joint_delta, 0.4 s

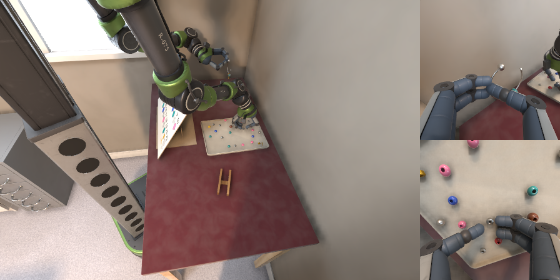R joints -13 12 57 -45 -58 -94, 541 -187 8, 2 -2 -100, -62 79 -3, 16, tips 0 -17 129, 12 16 130, -12 16 131. L joints 6 14 66 65 -91 -29, 629 64 231, 63 -77 -14, -72 -51 -47, 0, tips 0 3 129, 12 -6 132, -12 -6 132. Torso joints 784. Base. Camera -38 -600 732, 42 49 -77, 78 -63 2

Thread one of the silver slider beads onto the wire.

R499506480493510514499t500500501i500500500m500500500 L500501499500500500500t500496498i500505497m500505497 B500500500
